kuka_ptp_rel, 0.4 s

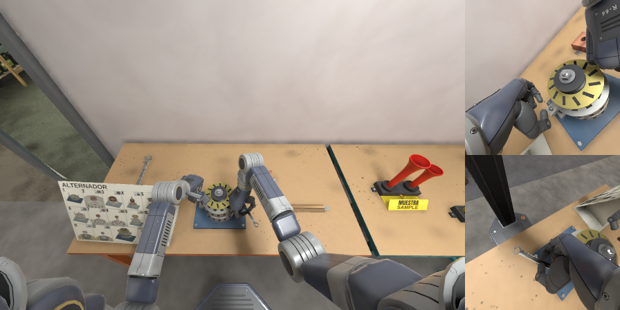R joints -18 31 -4 57 18 -102 -89, 415 -61 117, -7 -42 -90, -46 82 -35, 1, tips 18 35 107, 19 55 108, 6 45 62, -10 43 56, -22 42 50. L joints 3 3 -8 94 8 -61 -12, 476 144 149, 0 0 -100, -96 27 0, 8, tips 18 -31 106, 18 -64 108, 6 -44 74, -10 -41 66, -22 -39 60. Torso joints 831. Base. Head 0 50. Camera 111 1 838, 64 0 -77, 0 -100 0

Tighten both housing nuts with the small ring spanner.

R: PTP_REL {A1 1.06, A2 -1.27, A3 -0.83, A4 1.99, A5 -0.44, A6 -1.56, A7 -3.16}
R: GRIP(0.0)
L: PTP_REL {A1 0.01, A2 0.03, A3 0.01, A4 -0.05, A5 0.02, A6 0.01, A7 -0.03}
